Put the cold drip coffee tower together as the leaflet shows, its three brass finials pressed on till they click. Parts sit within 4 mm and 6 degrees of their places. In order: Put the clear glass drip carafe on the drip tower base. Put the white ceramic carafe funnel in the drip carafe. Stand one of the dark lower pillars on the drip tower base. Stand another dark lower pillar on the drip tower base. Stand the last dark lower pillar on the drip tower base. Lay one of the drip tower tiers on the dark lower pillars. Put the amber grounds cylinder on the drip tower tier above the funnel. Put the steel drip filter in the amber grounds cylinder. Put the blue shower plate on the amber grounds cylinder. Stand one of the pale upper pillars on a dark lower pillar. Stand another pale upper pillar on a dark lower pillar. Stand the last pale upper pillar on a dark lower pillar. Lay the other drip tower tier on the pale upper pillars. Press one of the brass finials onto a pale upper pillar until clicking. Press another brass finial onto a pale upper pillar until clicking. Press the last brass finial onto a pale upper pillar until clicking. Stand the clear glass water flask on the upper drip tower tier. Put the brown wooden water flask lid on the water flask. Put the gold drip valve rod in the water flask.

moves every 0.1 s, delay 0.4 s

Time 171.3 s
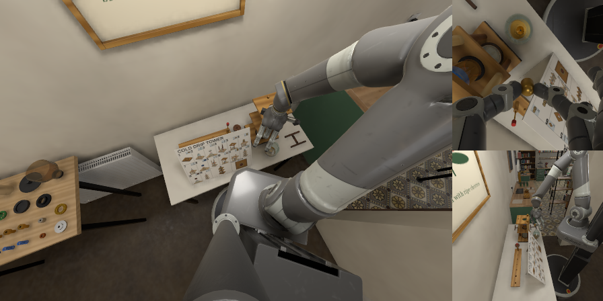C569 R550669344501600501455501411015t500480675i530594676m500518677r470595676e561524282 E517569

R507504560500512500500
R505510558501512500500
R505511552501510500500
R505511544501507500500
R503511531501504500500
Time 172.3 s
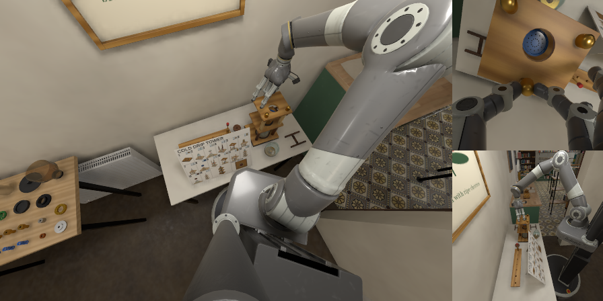C569 R555658393500600499423499436015t500480675i530594676m500518677r470595676e568540308 E517569

hold
R499500501
hold
hold
hold
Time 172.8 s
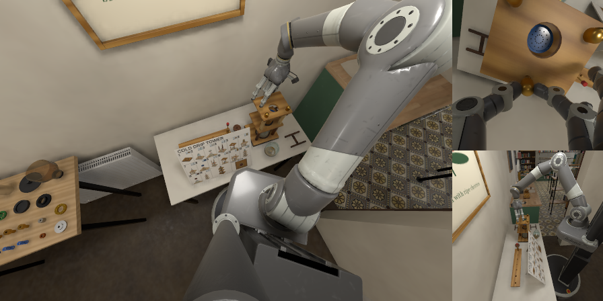C569 R555659395500600500422500437015t500480675i530594676m500518677r470595676e569541310 E517569

R500501500
R501503500
R501505500
R501505500
R500505500
R500505500
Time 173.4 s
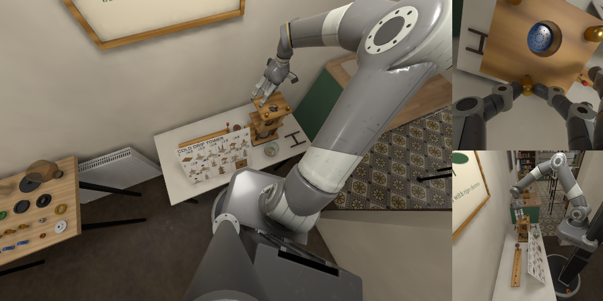C569 R555659395500600500423500437015t500480675i530594676m500518677r470595676e569541310 E517569

R500505500
R500505500
R500505499
R500505500
R500505500
